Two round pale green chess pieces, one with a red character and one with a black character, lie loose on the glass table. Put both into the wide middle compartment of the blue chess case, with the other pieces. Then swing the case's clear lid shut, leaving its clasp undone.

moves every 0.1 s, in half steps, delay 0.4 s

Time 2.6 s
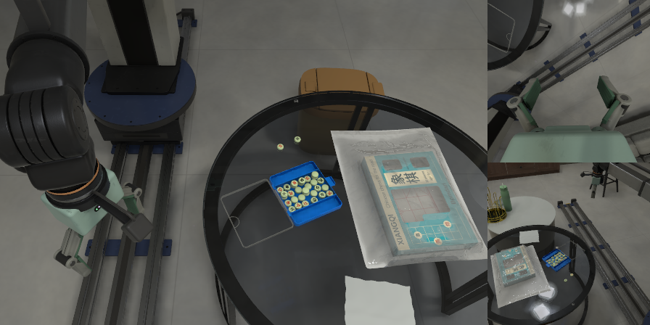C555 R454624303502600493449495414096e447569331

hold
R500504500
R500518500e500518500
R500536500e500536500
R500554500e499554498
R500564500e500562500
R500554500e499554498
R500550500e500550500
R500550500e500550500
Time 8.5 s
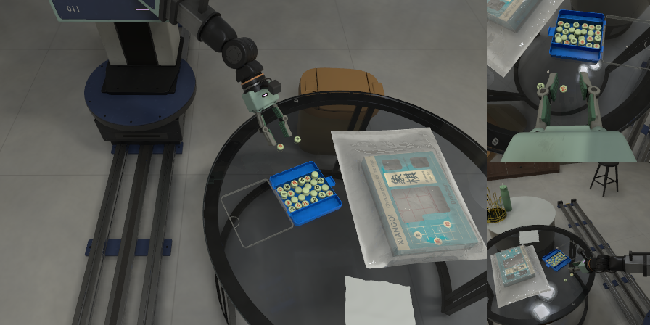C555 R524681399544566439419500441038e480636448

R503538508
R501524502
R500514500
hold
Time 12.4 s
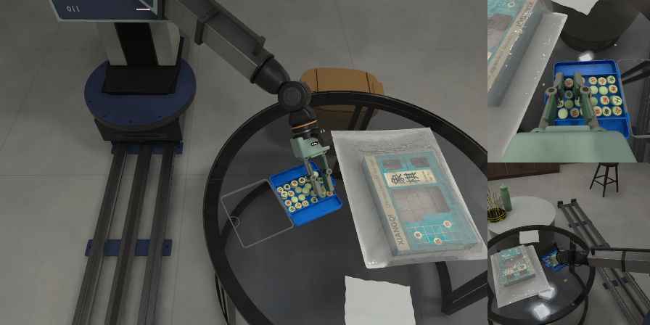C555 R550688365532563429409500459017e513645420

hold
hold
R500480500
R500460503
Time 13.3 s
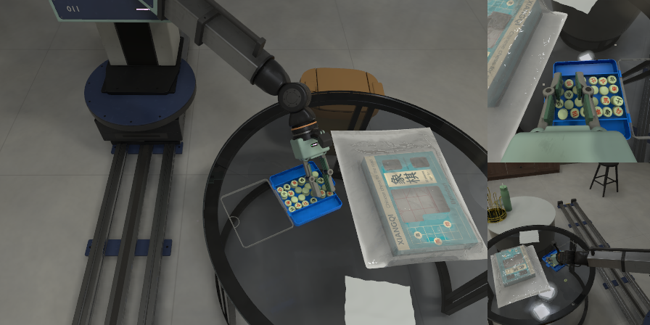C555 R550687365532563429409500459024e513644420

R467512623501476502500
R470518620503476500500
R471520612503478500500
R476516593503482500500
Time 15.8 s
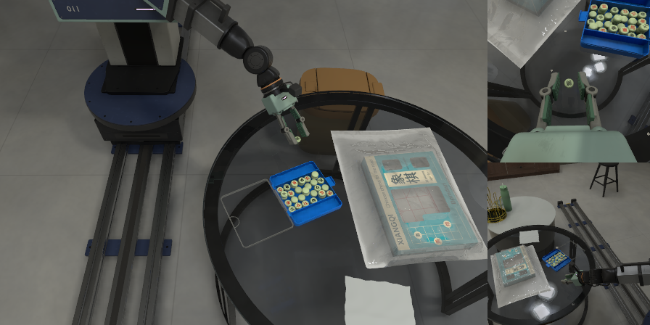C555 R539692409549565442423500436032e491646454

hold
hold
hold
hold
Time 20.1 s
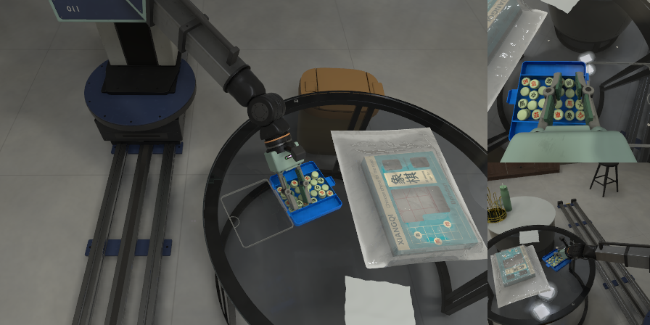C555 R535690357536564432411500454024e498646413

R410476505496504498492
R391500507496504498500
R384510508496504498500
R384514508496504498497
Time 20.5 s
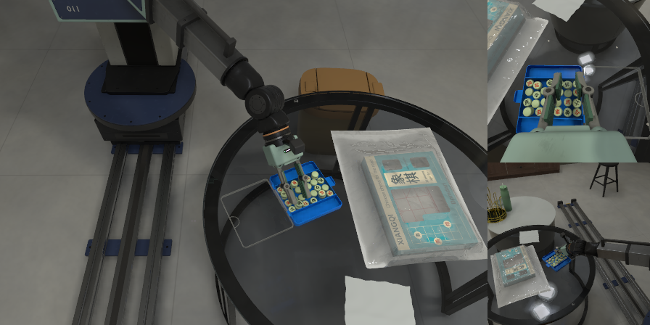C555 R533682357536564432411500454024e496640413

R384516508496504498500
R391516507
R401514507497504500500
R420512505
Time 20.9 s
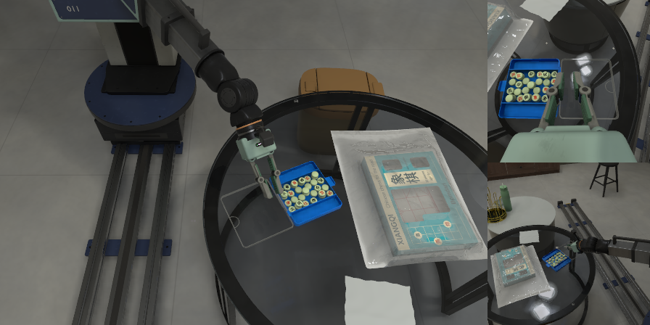C555 R516680358535562429410500456016e480638417

R438510503497502500500
R462506500
hold
hold
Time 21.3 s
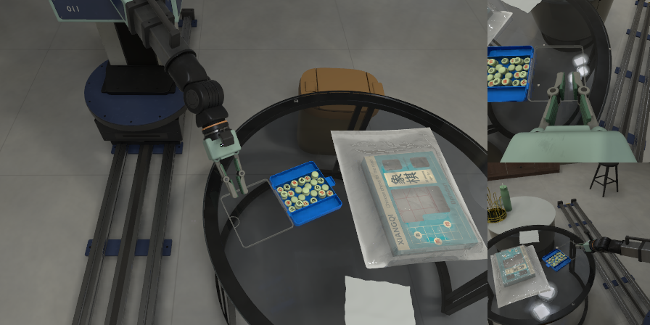C555 R496683360534560428410500457013e463641420

R500500500
hold
R500502500
R500510497
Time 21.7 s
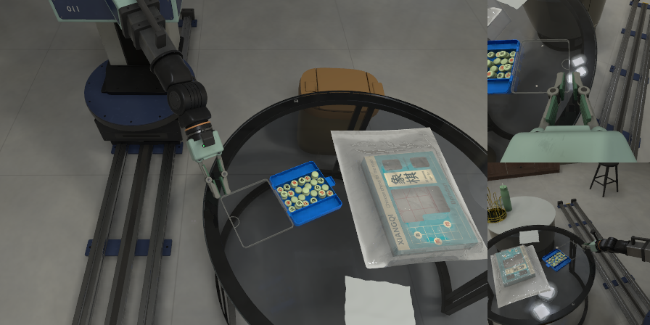C555 R488684360534559427409500458013e456642422

R502520496
R502530496
R502534496
R500532497
R502524499
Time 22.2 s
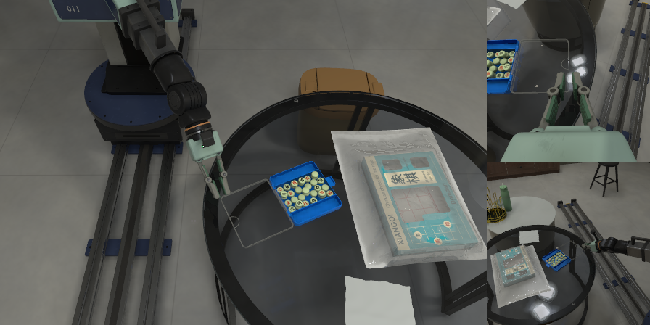C555 R488684360534559427409500458013e456642422

R500514500
R500510500
hold
hold
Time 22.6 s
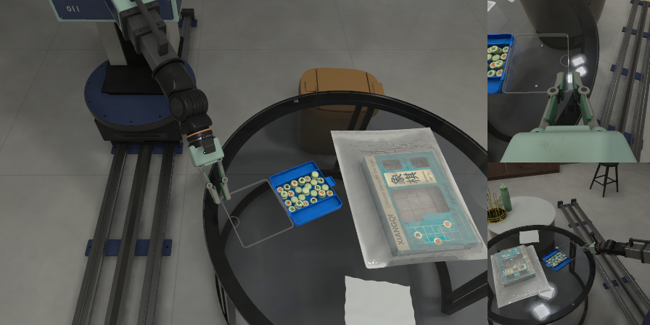C555 R488690359534559427409500458013e457647421

hold
R500500500500500500487
hold
hold
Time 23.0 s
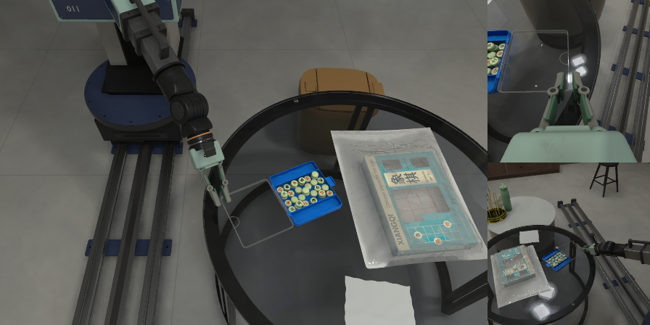C555 R488692359534559426409500458013e457649420

hold
hold
hold
hold
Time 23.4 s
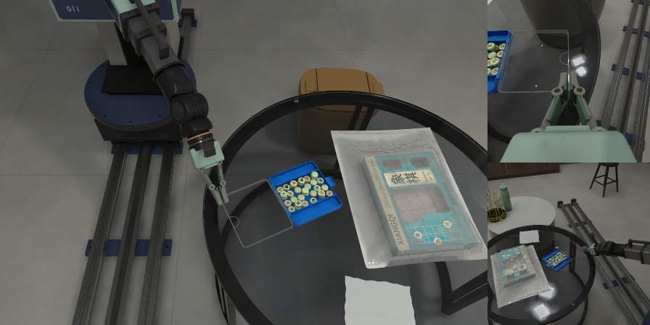C555 R488692359534559426409500458001e457649420

hold
R501490502497500510500
R504478502492500519500
R505464503486500531500
R508454504483500536500
R512448506481500540500
R515448506479500542500
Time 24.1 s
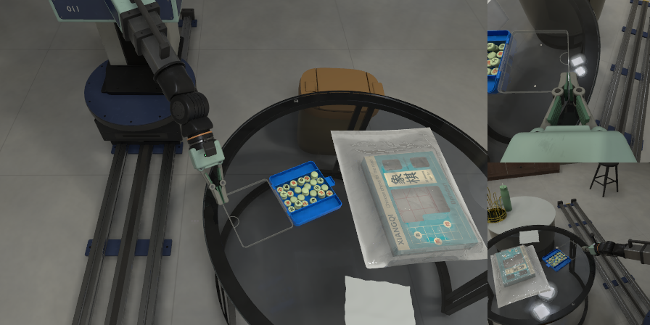C555 R489691359532559426409497458001e457648420

R519450508479500542500
R523454510479500542500
R527456512479500542500
R527456512481500543500
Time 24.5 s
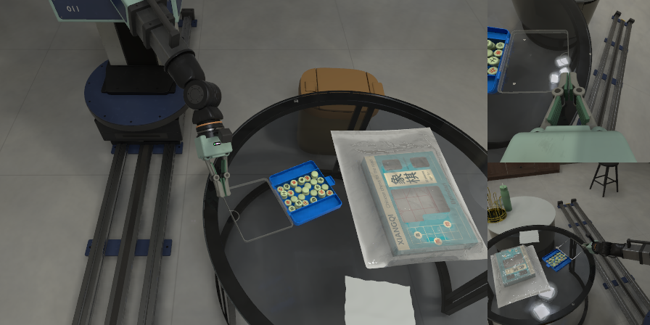C555 R490683360519557420412473460001e464643424

R531458514481500543500
R532462515481500543500
R535464516479500542500
R538468516481500540500
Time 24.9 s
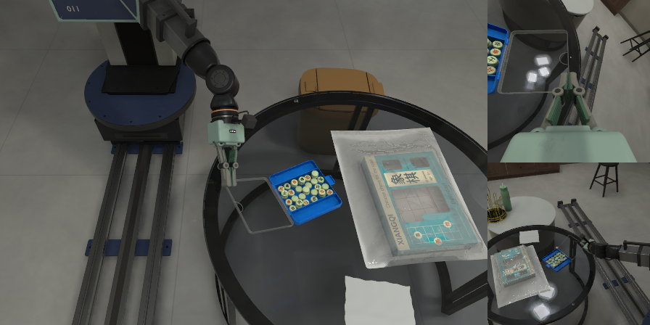C555 R493676362507551414421450464001e473639428

R539470517481500540500
R542474518482500542500
R543478519481500543500
R545480521481500543500
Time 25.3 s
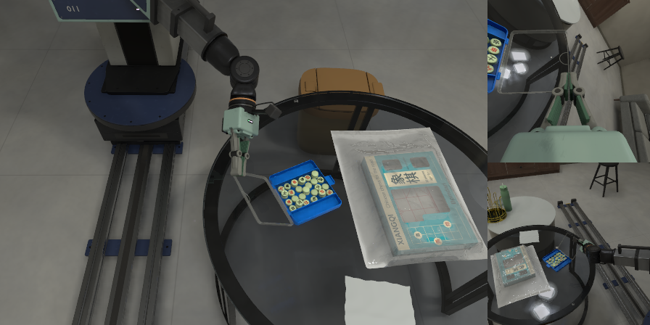C555 R500668365494539408439425473001e484638432

R546484522481500543500
R547488521482500542500
R547492521482500542500
R547496521482500542500
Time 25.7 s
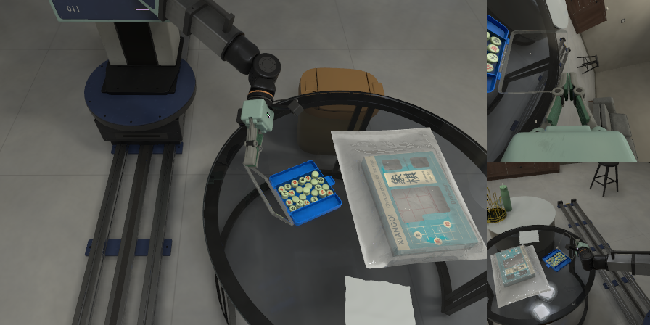C555 R507664368485525404461410482001e495641436

R547500521482498542500
R547502521481498540500
R543506519483500536500
R538506516486500531500
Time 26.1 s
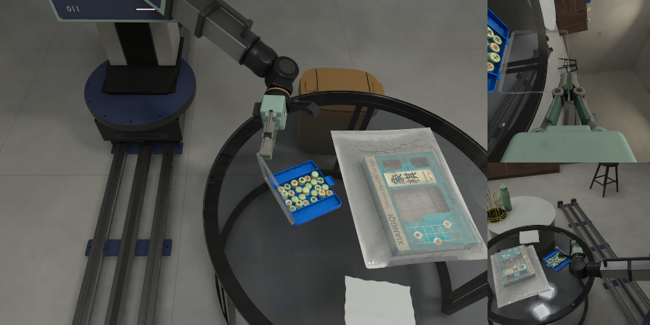C555 R515661372480509402486401494001e505647440

R523504510491500520500
hold
R503500500500500503500
R500500500
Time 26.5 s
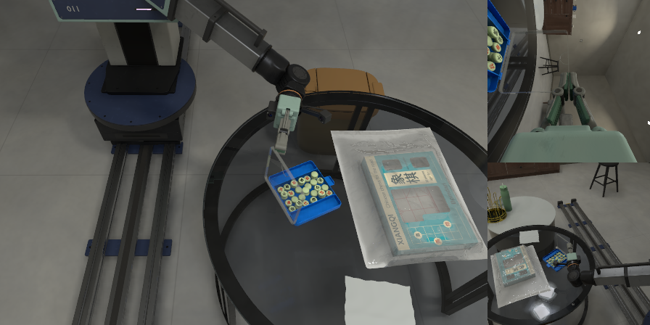C555 R523662375480493402510401505001e514655442

hold
R500500500500500500518
hold
hold
hold
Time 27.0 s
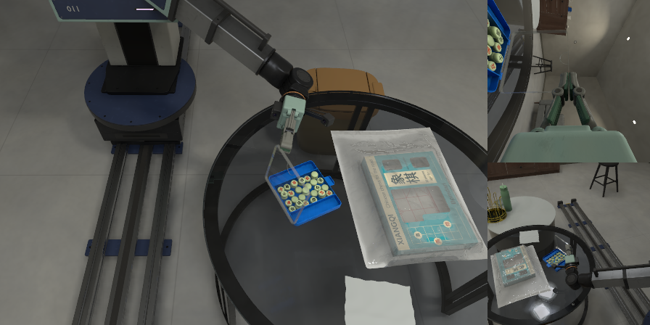C555 R525662376481489402516402508001e516658443

R499500498502500496522
R497496500511502481500
R494490499521502463500
R493488501529504449500
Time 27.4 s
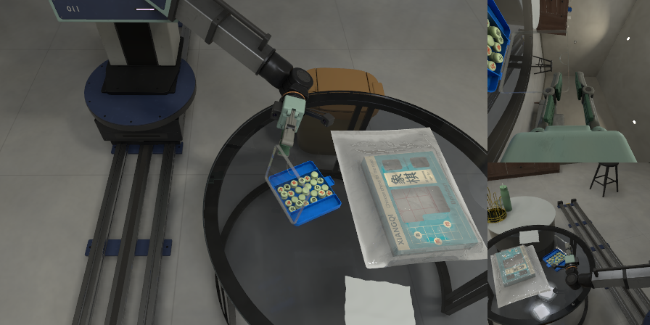C555 R525662376481489402516402508024e516658443

R490490500531504445500
R489494499532504444500
R489498499531504442500
R489502499531504442500
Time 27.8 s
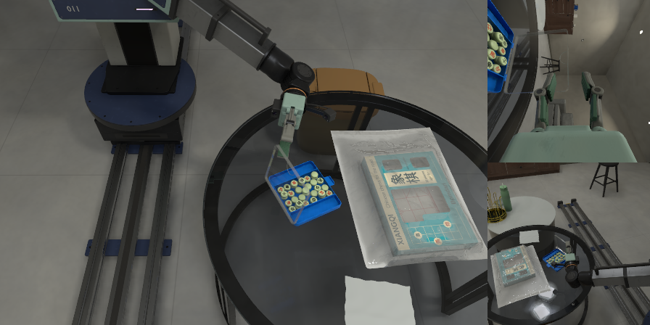C555 R525661376479500402503400500046e516654443

R492506499531504445500
R493510501531504445500
R497514502531504445497
R499518506531504442500
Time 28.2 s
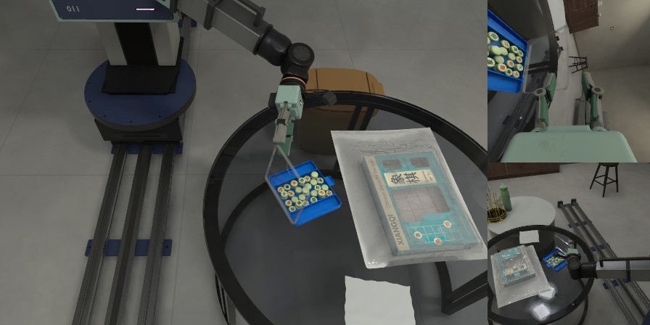C555 R523660376481525405468407482046e514641442

R505524509531504442500
R511528511532504444495
R517534515531504445497
R525540519531504445500
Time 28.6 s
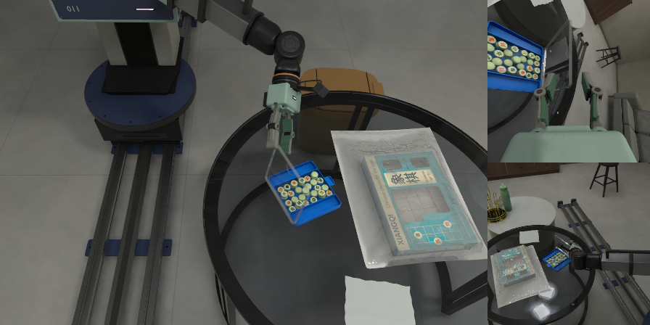C555 R522662376489544411443424469046e507631440

R530548522530504448518
R536564523528508465500
R539578520526510487531
R532582518525510503500
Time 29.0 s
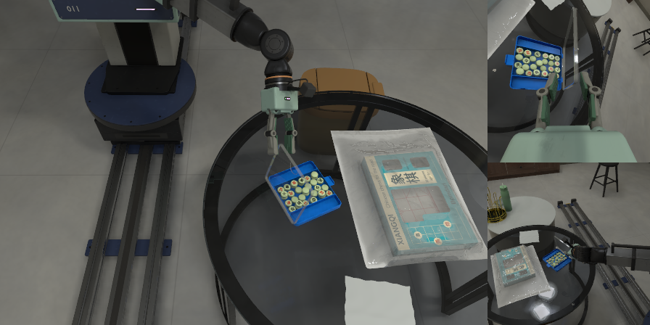C555 R524667378508563422419459459040e501627437

R524574517526508507519
R515556516523506507500
R511540514519504505500
R505524509
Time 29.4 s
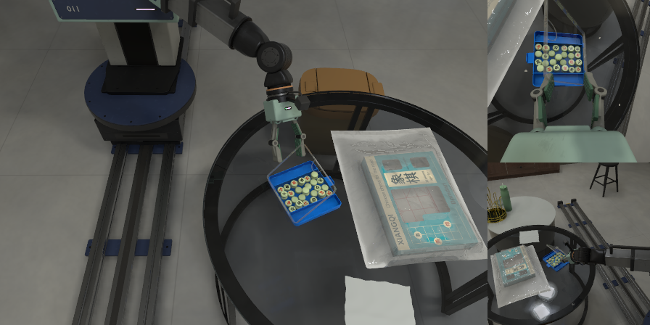C555 R530679382516572433411482459064e500631435

hold
hold
R500500500
hold
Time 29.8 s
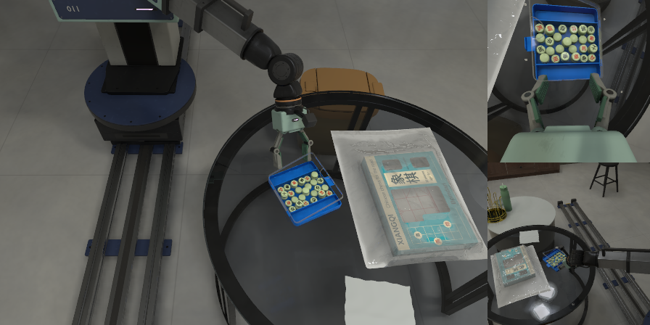C555 R533688384511581442410484460072e507636432

hold
R498504504
R496508508
R495512509
R496510508
R498508507
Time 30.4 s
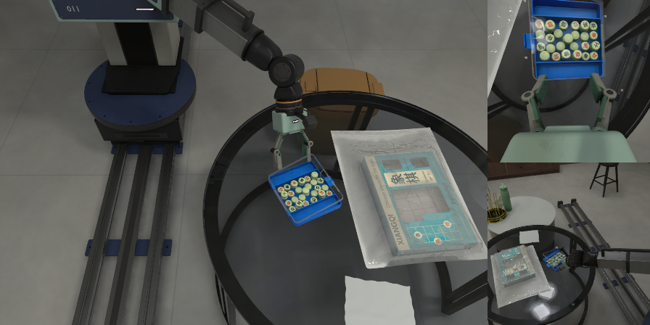C555 R533689385511582443410484460072e507636431

R498504507
R497504505
R495502507
R494498512
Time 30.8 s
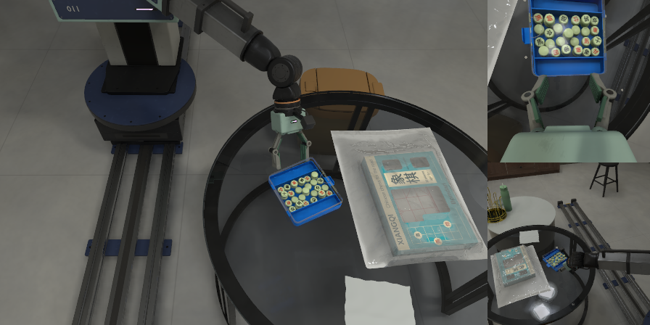C555 R532691386511582443410484460072e506638432

R492490519500502500510
R488466527
R485442530500500500524
R487420528
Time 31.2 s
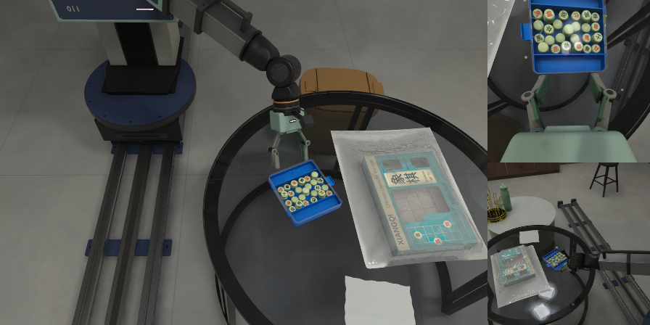C555 R532692387511582443410484460072e506639433

R489416521
R494438512
R497468505
hold
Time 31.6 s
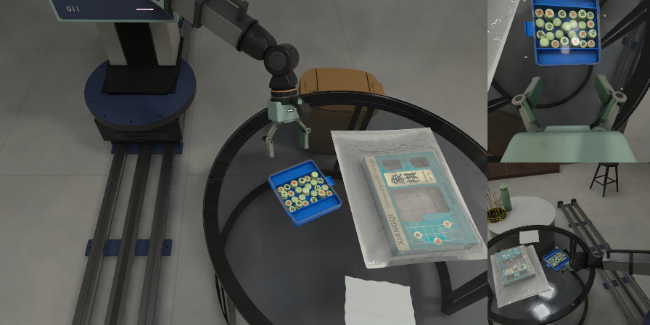C555 R530685392511582443410484460096e504634437

hold
hold
hold
hold
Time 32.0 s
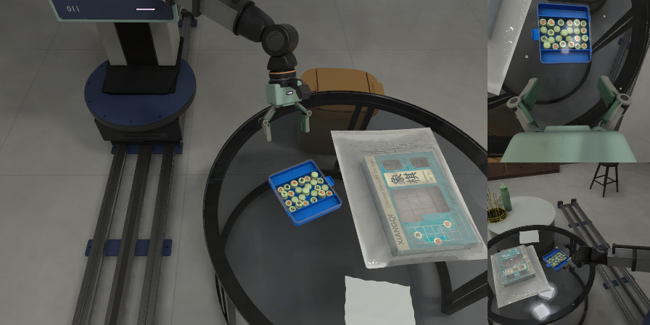C555 R528675394511582443410484460096e502624440

hold
hold
hold
hold
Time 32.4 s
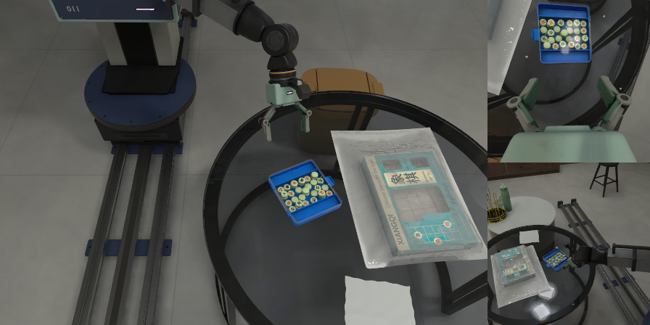C555 R528675394511582443410484460096e502624440

hold
hold
hold
hold
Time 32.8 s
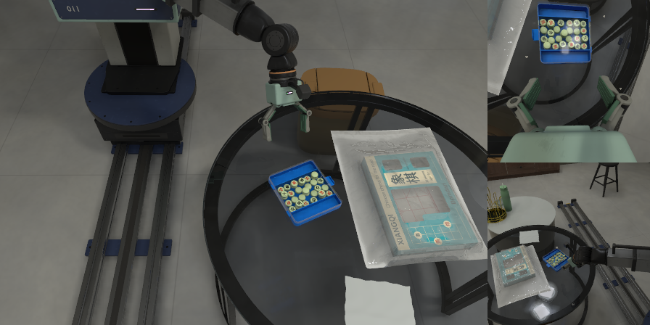C555 R528675394511582443410484460096e502624440

done
